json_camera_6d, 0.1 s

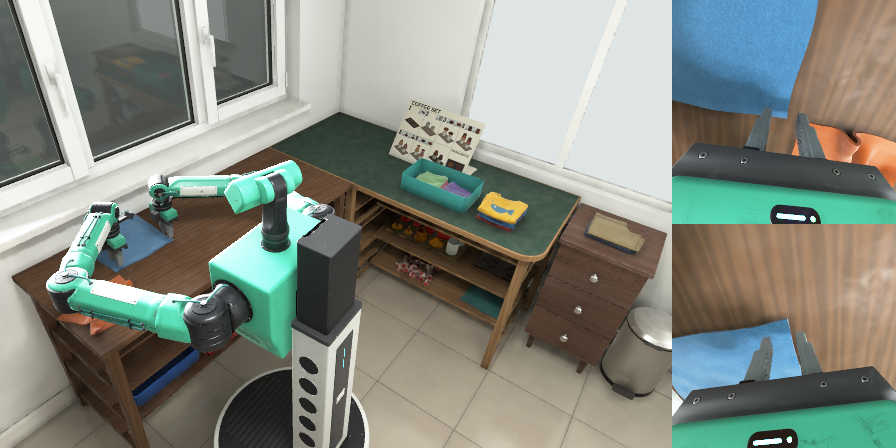R -648 32 1841, -8 79 61, 78 43 -46, 30. L -776 127 1702, -8 79 61, 78 43 -45, 31. Base. Camera 1963, 5 -80 -60
{"right": {"position": [-0.648, 0.032, 1.841], "rotation": [0.626, -0.438, 0.645, 0.776, 0.434, -0.458], "gripper": 0.030}, "left": {"position": [-0.776, 0.127, 1.702], "rotation": [0.616, -0.445, 0.650, 0.784, 0.428, -0.450], "gripper": 0.031}, "base": [0.000, 0.000, 0.000]}

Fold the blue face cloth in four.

{"right": {"position": [-0.648, 0.049, 1.853], "rotation": [0.625, -0.437, 0.646, 0.776, 0.435, -0.457], "gripper": 0.030}, "left": {"position": [-0.776, 0.145, 1.714], "rotation": [0.616, -0.445, 0.651, 0.784, 0.428, -0.449], "gripper": 0.031}, "base": [0.000, 0.000, 0.000]}
